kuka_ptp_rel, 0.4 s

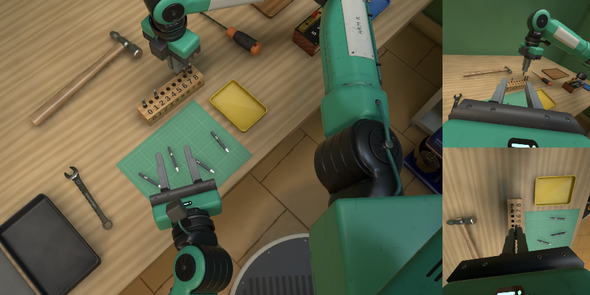R joints 115 98 -100 119 96 -105 154, 382 -529 129, 0 2 -100, -76 65 1, 5. L joints 70 2 -78 119 -157 46 51, 380 -290 201, 23 -96 -17, -97 -23 0, 40. Torso joints 549. Camera 313 -14 930, -2 -37 -93, -100 5 1

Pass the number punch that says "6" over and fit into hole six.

R: PTP_REL {A1 -2.35, A2 1.50, A3 -1.27, A4 -0.13, A5 -3.18, A6 2.42, A7 -1.16}
R: GRIP(0.0)
